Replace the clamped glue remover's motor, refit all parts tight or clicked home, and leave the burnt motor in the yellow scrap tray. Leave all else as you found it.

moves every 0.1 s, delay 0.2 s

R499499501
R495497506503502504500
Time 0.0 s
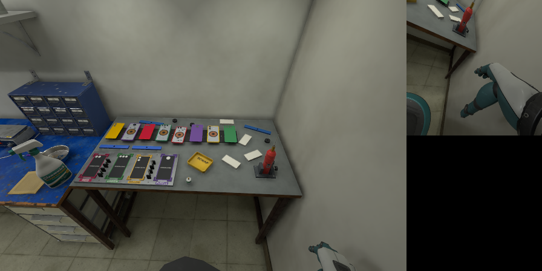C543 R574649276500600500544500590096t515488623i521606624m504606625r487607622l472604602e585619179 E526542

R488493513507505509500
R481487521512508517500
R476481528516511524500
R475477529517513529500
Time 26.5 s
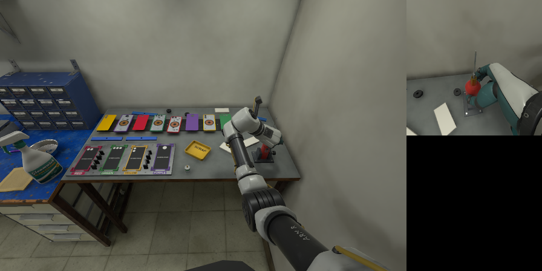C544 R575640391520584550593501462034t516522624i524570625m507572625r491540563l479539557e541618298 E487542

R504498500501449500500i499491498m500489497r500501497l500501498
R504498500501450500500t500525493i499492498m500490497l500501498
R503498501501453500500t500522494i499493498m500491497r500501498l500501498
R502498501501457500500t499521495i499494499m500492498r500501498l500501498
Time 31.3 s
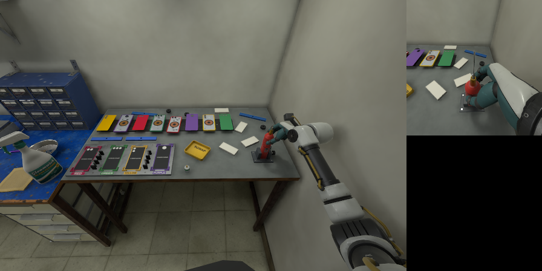C544 R574640392448584516530500596035t515520625i524571625m506572625r490543556l478542551e589614280 E487542

R497498496499534500500i500501500
R497499496500538500500m500501500r500499504l500500502
R497499497500542500500i500501500l500499503
R496499498500545500500r500498507l501497504
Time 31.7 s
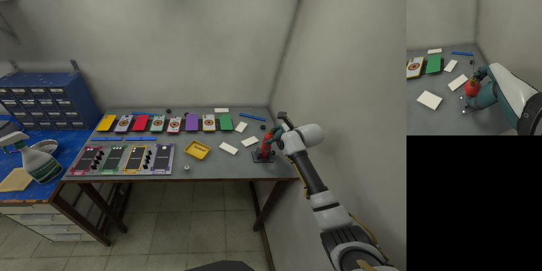C544 R574640392456584532559501581042t515517625i524575625m506575625r490543556l478542551e582621278 E487542

R495499498499548500500r500500504l501498505
R495500498499551500500r500500504l500500503
R494499499499551499500r500500502l500500503
R494499500499549499500r500500502
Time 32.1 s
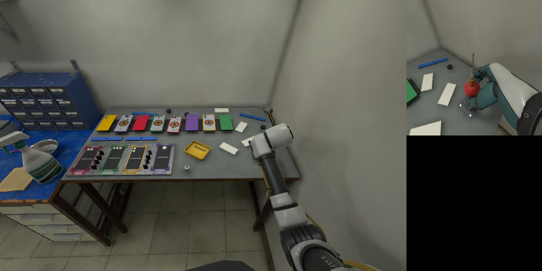C544 R575640392483584552595501530043t515517625i524575625m506576625r490541562l479539556e559628283 E487542

R494498500500542499500t500501499i500496500m500495500r500499502l501499502
R496497499500532499500
R497497498499522500500t500501500i500496500l500500501
R498497499499512500500t500503500i500501500m500499500
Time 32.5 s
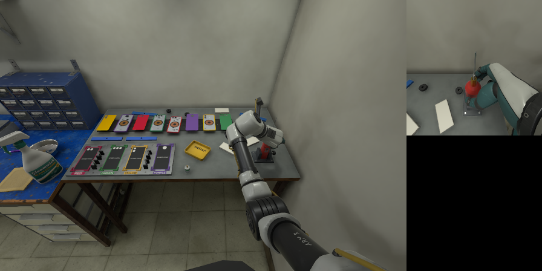C544 R575640391520584551593501463042t515517624i524575625m506575625r490541565l479539559e541618298 E487542

R499498499500500500500t501511499i500498500m500496499r500500498l500501499
R500498498500488500500t501520496i499493499m500492497r500500497l501500497
R502499498500476501500t502524494i499489498m500488496l501500497
R503499498500464501500m500488496r500500497l501500497
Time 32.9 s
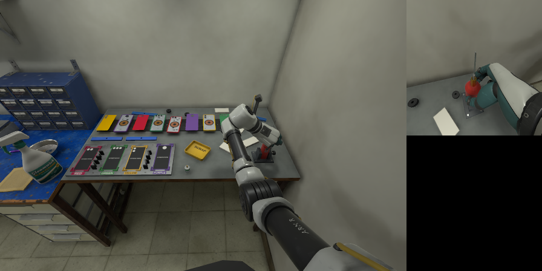C544 R575640391529584546584500446037t515520624i524572625m506572625r490540565l479539559e538612304 E487542

R504498498501456500500t501525493i499488497m500486495r500500497
R505499499501451500500i499489497m500486496l500500498
R505498500501449500500r500500497l500500498
R504498500501450499500m499488497l500501498
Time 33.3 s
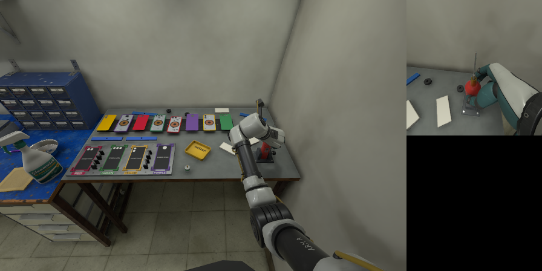C544 R575640392505584554599501490033t516522624i524569625m506571625r490540561l479539556e547624291 E487542

R503498501501453499500t500525493i499491498r500501497l500501498
R502498501500456500500t499523494i499492499m500490497l500501498
R501498501500459501500t499521495i499493499m500491497
R501498501500462501500t498518496i499494499r499501499l500501499
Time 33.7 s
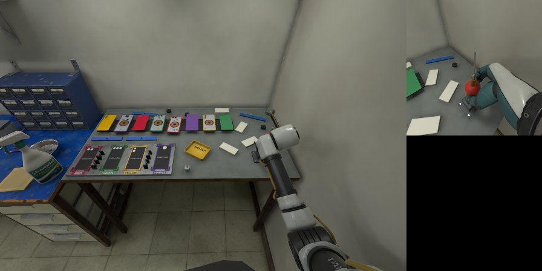C544 R575640392469584544582500557033t517521624i524569625m506570625r491540558l479540553e571626279 E487542

R501498501501468500500t499516497m500492498l500501499
R501498501501476500500t499510498i499496499m500495499
R500498500500486501500t500503500i500499500m500499500r501500500l500499500
R500498499500497501500t500499500i500501500m500501500
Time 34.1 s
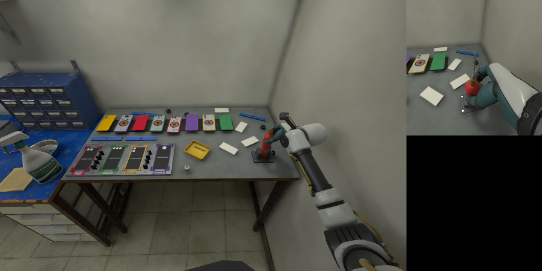C544 R574640392450584522541500591034t516521624i524570625m506571625r490541557l478541552e587617279 E487542

R500498498500508500500t500497500i500503500m500503500
R499499497500519500500t500496500i500504500m500504500r500499500
R498499497499529500500
R497498497500536500500t500499500i500503500r500499502l501500501
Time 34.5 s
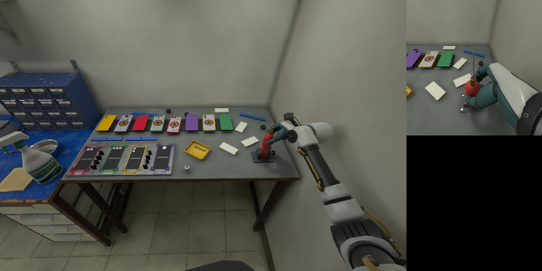C544 R574640392448584519534500594038t516519625i524571625m506573626r491541557l478540552e589615279 E487542

R496498497500540500500t499500500r500498503l500500503
R496498497500543500500t499501500r499500505l500499503
R496498498500546499500r499500504l500499506
R495499498499550499500
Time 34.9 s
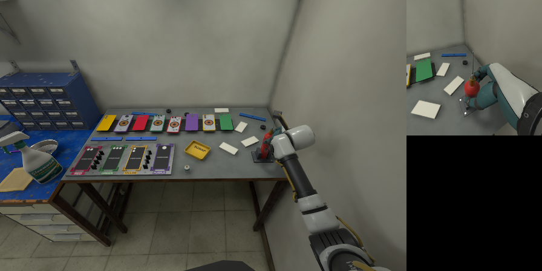C544 R574640392463584540574501567044t516517625i524575625m506576626r491540559l479540553e576624278 E487542

R494499499499551500500r500500502
R493498500500550500500r500500502
R494498500500547499500t500506500i500495500m500495500r500501503l501500501
R495497500499539499500m500494500
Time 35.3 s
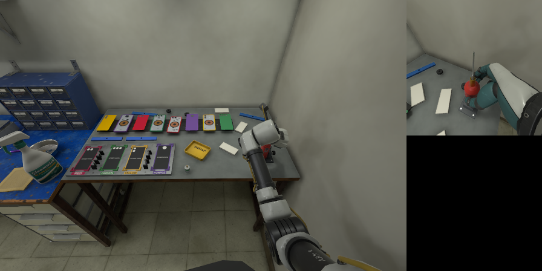C544 R575640392496584554600501505044t515517625i524576625m506576626r490540563l478539558e551626288 E487542

R497496499499528499500t500506500i500495500
R498497498500517500500t501506499i500499500m500498499
Rt502515497i499495499m500493497r500500498l500500498
R500498498500495500500t503524493i499490497m500489495r500500497
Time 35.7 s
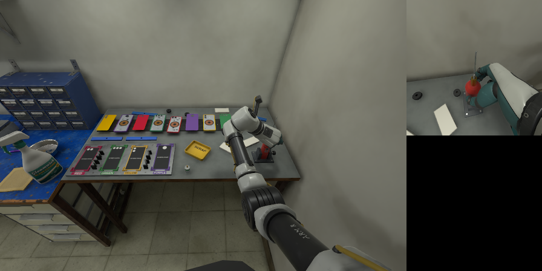C544 R575640391527584547587500451037t514520625i524571626m506573626r490540566l479539559e539614302 E487542

R501498498500484500500l501500497
R503498498500471500500t502525493i499489497m499487496r500500497
R504497498500461500500t501526492i499488497m499487496r500500497l501501497
R504497498501454500500t502527492
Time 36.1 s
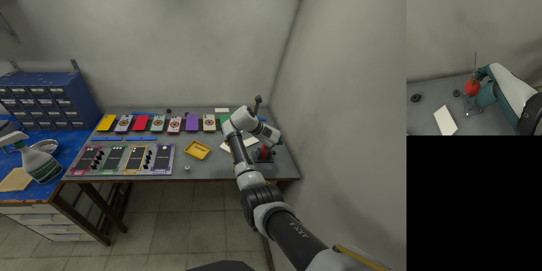C544 R575640391525584548589500454034t516522624i524570625m507572625r490540563l479539557e539615301 E487542

R505498499501449500500r500500497l500500498
R504497500501449500500t501526493i498490498m500488497l500500498
R504497500501451500500t500524493i499491498m500490497r500501497l500500498
R503497501501454500500t500521495i499493499m500492498l500501498
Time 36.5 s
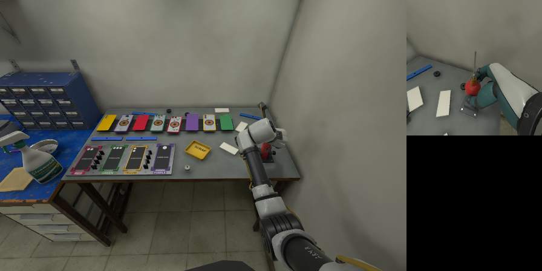C544 R575640392491584553599501515033t516521625i524569625m506571625r490540560l479540554e554627286 E487542

R502497501501457500500t499518496i499495499m500493498
R501497501500460500500t499516497m500494499r499501499l500501499
R501497502500464500500t498513497i500496499m500495499
R501497502500470501500t498512498
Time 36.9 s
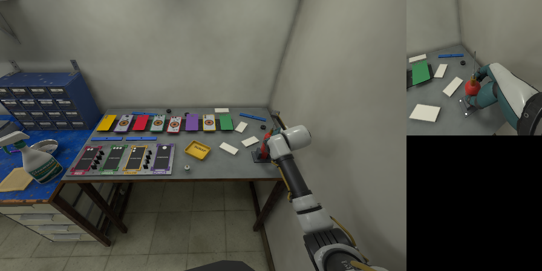C544 R574640392460584537568500573034t516521625i524570625m506571625r490541557l479541552e579623278 E487542

R501497501501480501500t500506499i500498500m500497499
R500497500501490500500t501500500i499500500m500500499r501500500
Rt501498500i499503500m500502500
R500498499500499500500t500496500i500505500m500504500
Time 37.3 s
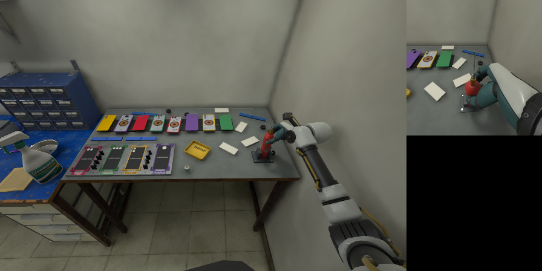C544 R574640392448584517532500595035t515520625i524570625m506572625r490542557l478541551e589615280 E487542

Ri500504500m500504500
Rt500497500i500502500m500502500r500499501l500499501
R499498499t500499500i500501500r499499504
R499498498500505500500t499501499l500499505
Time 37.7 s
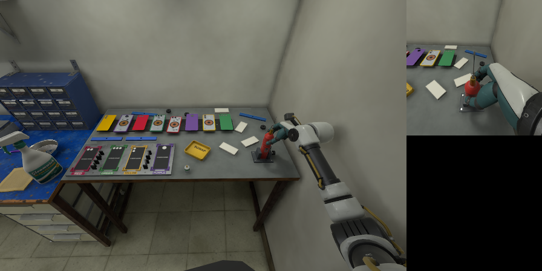C544 R574640392448584516529500596041t516518625i523574625m506575625r491542557l479541551e590614281 E487542

R499497498500514500500l500499504
R498498497500524500500t499501500r500501504
R497499496500532500500l500500502
R496499496500537500500
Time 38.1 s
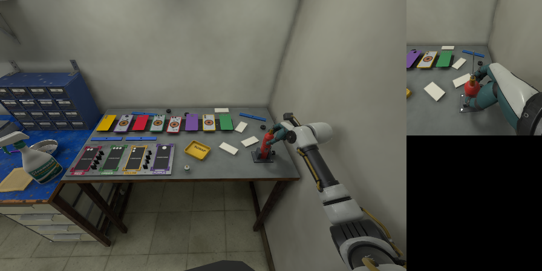C544 R574640392449584518533500594043t516517624i523575625m506576625r490541560l478540555e589616279 E487542

R496498497500542500500r500500502l501500502
R496498498500545500500
R495499498499547500500l501500502
R495500498499551500500r500499501
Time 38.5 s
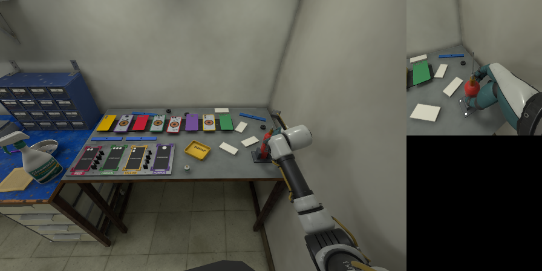C544 R575639392465584543578501562043t515517625i523575625m506576625r490541564l478539558e573625278 E487542

R494499499499551499500t500501500l500500501
R494498499499549499500r500499501
R494497500499544499500t500506500i500495500m500495500
R496497500499534499500
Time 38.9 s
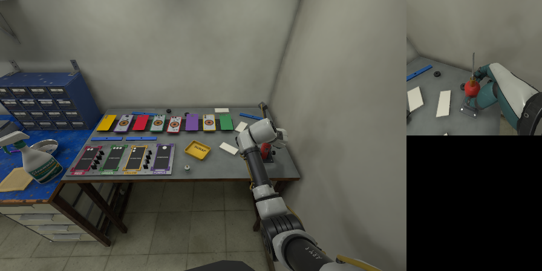C544 R575640392500584555600501497043t515517625i523575625m506576625r490541566l479539559e549625289 E487542

R497497499500524499500t500505500i500495500m500495500
R499498498500513500500t501508499i500499500m500497499r500500499
R499498498500502500500t502518495i499495498m500493497r500500497l500500497
R500498498500491500500t503527492i499490497m499489495l501500497
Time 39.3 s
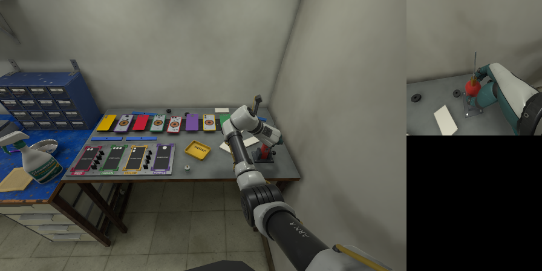C544 R575640391528584546586500448037t514520625i523571625m506573626r490540566l479539559e538613303 E487542

R502498498500479500500r500500497
R504498497500466501500t502526492i499488497m500487496r500500497l501501498
R505498497500457501500t502526493l500500498
R505498498501451500500i499489498m500488497r500500497l500500498
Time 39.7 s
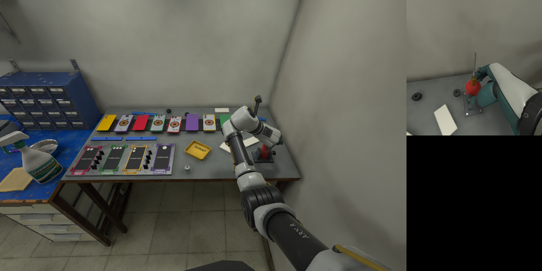C544 R575640391523584549590500457034t515522624i523571625m506572624r490540563l479539557e540616300 E487542

R505498500501448499500i499490498r500500497l500500498
R504497500501449499500t501526493i499491499m500490498l500501498
R503497501501452500500t500523494i499493499m500492498r500501497l500501498
R502498501501455500500t500521495i499494499m500493499l500501498
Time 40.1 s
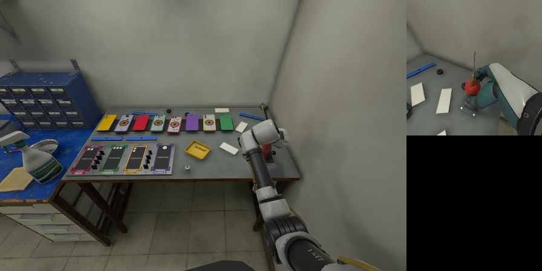C544 R575640392492584553599501513034t516521625i524569625m506571624r490540560l479540555e557627285 E487542

R502498502501457500500t499518496i499496499m500495499
R501498502501460500500t499514497i499497499m500496499r499501499l500501499
R501498501501466500500t499513497i500498499m500496499
R500498501500473500500t499509498m500497499
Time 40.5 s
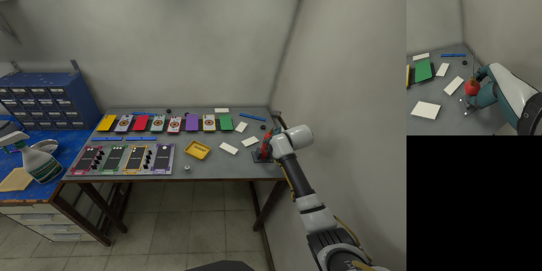C544 R575640392458584535564501576034t516521625i524570625m506571625r490541557l478541552e580622278 E487542

R500498501500483500500t500503500i500499500m500499500r501500500
Rt500499500i499500500m500501500r501499500l500499500
R499497498501506500500t500497500i500503500m500503500
R498497497500517500500t500496500i500504500m500504500
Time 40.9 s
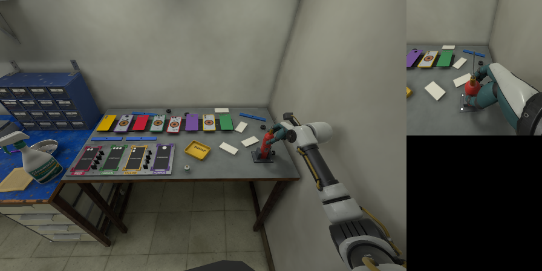C544 R574640392448584516531501595036t516520625i524571625m506572625r490541556l478542551e589614281 E487542

R497498496500527500500
R497498497500535500500t500498500r500500502l501500501
R496498497500539500500t499500499i500501500r499501505l501499503
R495498497500542500500t499501499r499500505
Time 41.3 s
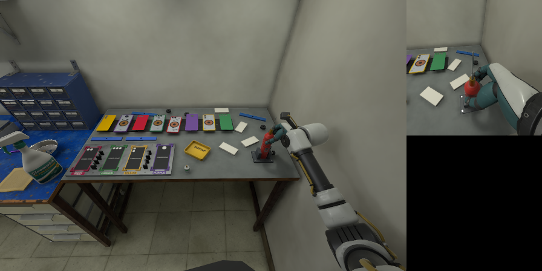C544 R574640392453584527550501586043t516516625i524574625m506575625r491540557l478541551e586619278 E487542

R495499497500545499500t499502500l500499505
R495499498499549499500r500500502l500499504
R494499499499551500500r500500502l500499504
R494498500500549500500r500500502l500500502
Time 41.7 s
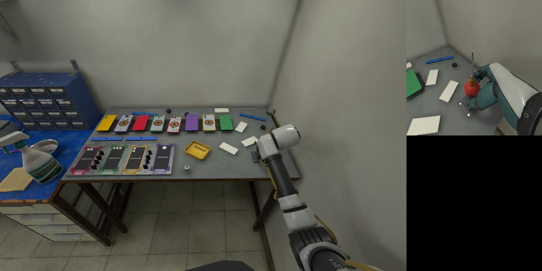C544 R575639392472584547587501550044t516516624i524575625m506576625r490541561l479540554e564627281 E487542

R494498500500547499500t500503500i500499500m500498500r500500503l501500502
R495497499499539499500t500506499i500496500m500495500
R496497499499530499500t500505499
R498497499500519500500t500500499i500496500m500496500
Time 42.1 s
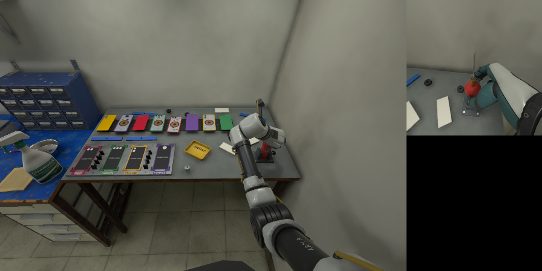C544 R575640392514584553596501473042t515518625i524575625m506576625r490540564l478539559e543621296 E487542

R499498499500510500500t501506499i500499500
R500498498500497500500t502516497i499495499m500493498r500500498l500500498
R500498498500486500500t503526494i499491498m499490496r500500497
R502499498500473501500t503525494i499490498m499489496l501500497
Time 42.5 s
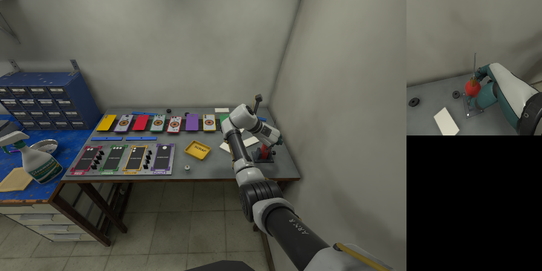C544 R575640391530584545583500445037t514519624i524571625m506572626r490541566l479539560e538612304 E487542

R504498498500462501500t501526493i499489498m499488496r500500497
R505498498501455500500m500487496r500500497l501501497
R505499499501450500500m500488496
R504498500501449500500r500500497l500500498
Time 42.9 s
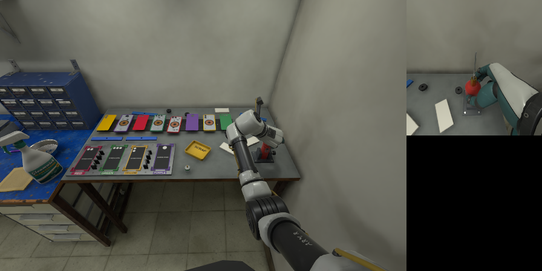C544 R575640391516584551595501469034t516522624i524570625m506572625r490541563l479539557e544621295 E487542

R504498500501450499500t501524493i499491498m500490497l500500498
R503498501501453499500t500523494i499492498m500491497r500501497l500500498
R502498501500457500500t500521495i499493498m500492498l500501498
R502498502500459501500t499520495
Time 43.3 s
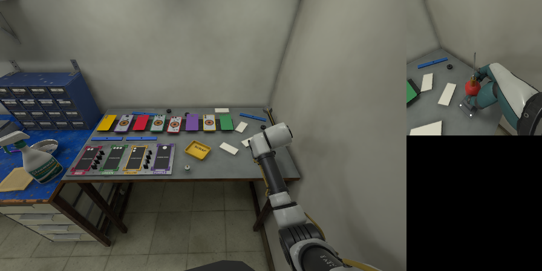C544 R575640392475584548589501546033t516521624i524570625m506571625r490540559l479539554e566627281 E487542

R501498502500463501500m500492498r500501499l500501499
R501498501501469500500l500501499
R501498501501477500500t499511498i500496499m500495499
R500498500500487500500t500501500i500499500m500499500r500499500l500499500
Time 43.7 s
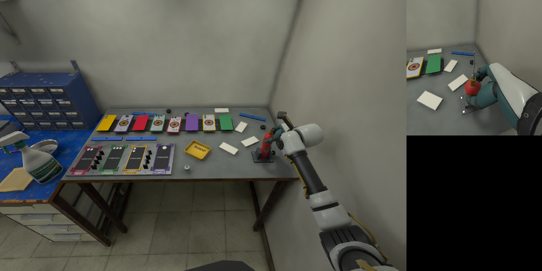C544 R574640392452584526549501587034t516522624i523570625m506571625r490542557l479540552e586618279 E487542

R500498499500499500500t500498500i500502500m500502500l500499501
R500498498500511500500t500496500i500504500m500504500
R499498497500521500500
R497498497500531500500i500502500
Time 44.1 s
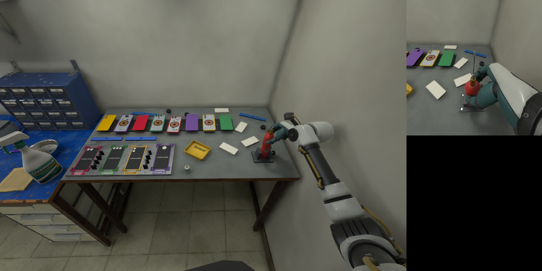C544 R574639392448584516530500595037t516520625i524571625m506572625r490541557l478540552e589614280 E487542

R496498497500537500500r500500502l501500502
R496498497500541500500i500501500r500499504l501498503
R496498497500544500500t499500500l501499505
R496499498500547500500t499501500r500500506
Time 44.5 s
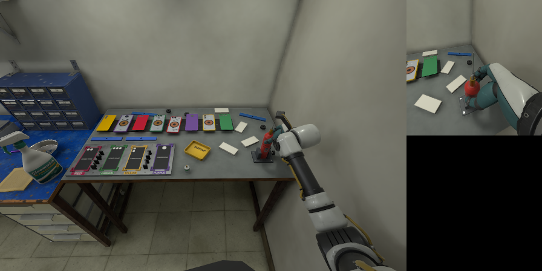C544 R574639392456584532560501580043t516517624i524574625m506576625r490541557l478540552e580622278 E487542

R495500498499550500500l500500503
R494499499499551499500
R493498500499549499500r500500502l500500502
R494498500500545499500t501506500i500496501m500495500
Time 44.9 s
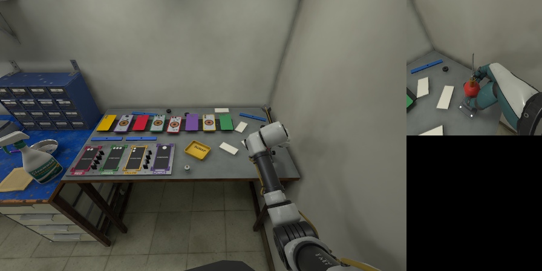C544 R575639392484584552596501528043t515517624i524575625m506576625r491540563l479539557e556627285 E487542

R495497500500536499500
R497497499500526499500t500505500i500495500m500495500
R498497499500515500500t501506499i500498499m500497499
R499497499500507500500t502515496i499495498m500493497r499500497l500501498
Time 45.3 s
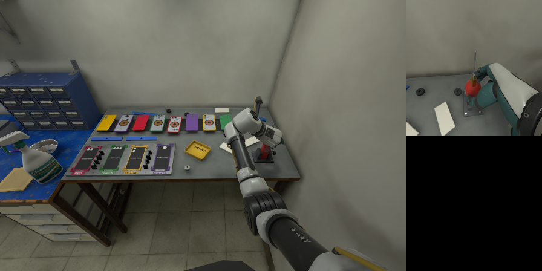C544 R575640391523584549590500457038t515520625i524573626m506573626r491540566l479539559e540616300 E487542

Rt503525493i499491497m499489495l501500497
Rt503525493i499490498m499488496r500500497l501500497
Rt502526493i499489498m499487496r500500497l501501498
Rm500487496l501501498
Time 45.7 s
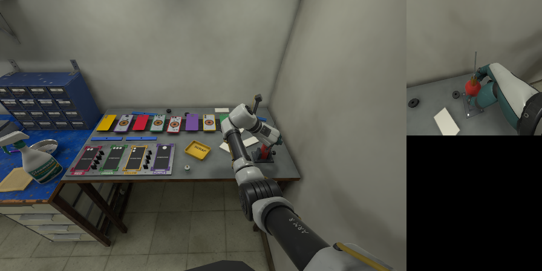C544 R574640391530584545583500444034t515522624i523570625m506572625r490540564l479539558e537611305 E487542

R500497498500498500500r500500497l500500498
R500497497500491500500t502525493l500500498
R501497497500481501500t502523494i499491498m500489497r500501497l500500498
R503498497500469501500t502521495i499492498m500490497l500501498
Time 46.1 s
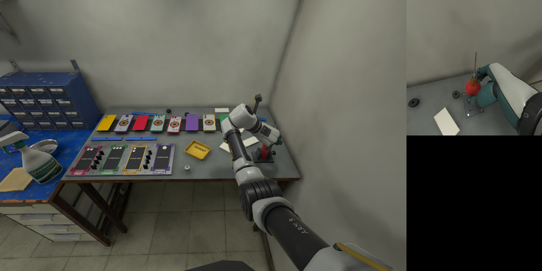C544 R574640391530584545584500445033t515522624i524570625m506571625r490540561l479540555e537612304 E487542

R504498498501459500500t501519495i499493498m500491497r500501498l500501498
R504498498501453500500t501518496i499494499r500501498
R505498499501450500500t501517496i499495499m500492498l500501499
R504498500501449499500t501519496i499494499r499501499l500501499
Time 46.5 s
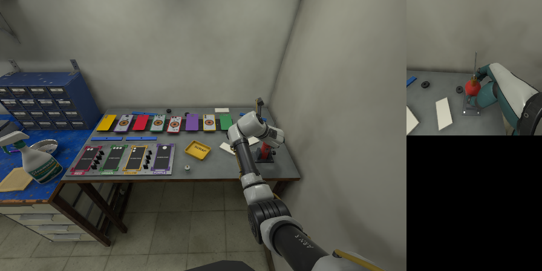C544 R575640391508584553599501483034t515521624i524569625m506571625r490541558l478541552e546623293 E487542

R503497500501451499500r499501499
R502497501500454500500
R502497501500457500500
R502498501500460501500t499517496i500495499m499493498r500501500
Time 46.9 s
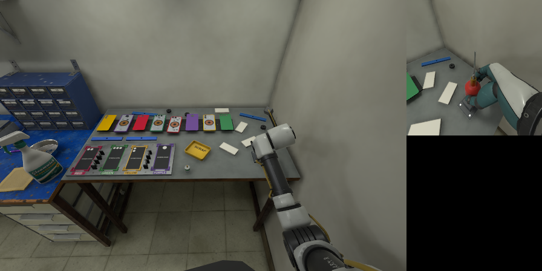C544 R575640392472584547586500551034t516521625i523569625m507571625r490542556l478542551e568627280 E487542

R501498501501465501500t499516496
R501498501501472501500t499513497i500496499m500494498
R500497500500482500500t500505499i500498499m500497499
R500497500500491500500t500499500i499500500m501500500r500499500
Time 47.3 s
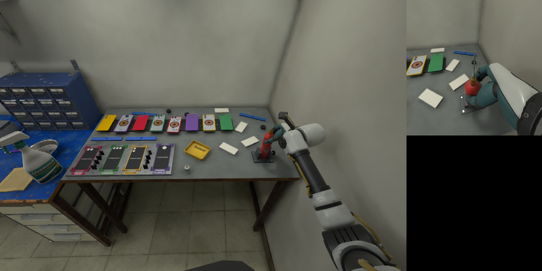C544 R574640392451584524545500589034t516521625i524570625m506571625r490543556l478542551e587618279 E487542

R500497499500503500500t500497500i499503500m500502500
R500497497500515500500t500496500i500504500m500504500
R498498496500526500500i500504500m500504500
R497499496500533500500
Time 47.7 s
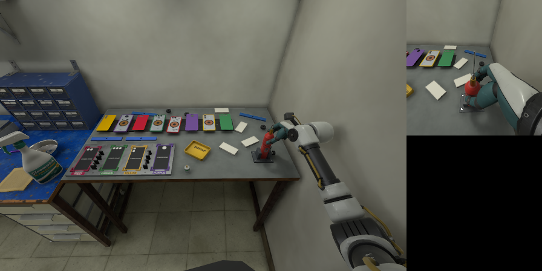C544 R574639392448584517532500595038t516518625i523571625m507572625r490542556l478542551e589614280 E487542

R496499497500538500500t499500500r500498503l500500503
R496499497500542500500i500501500r500499506l501498505
R495499498500545500500t499501500r500499505l501497505
R495499498499548500500t500501500l501498504
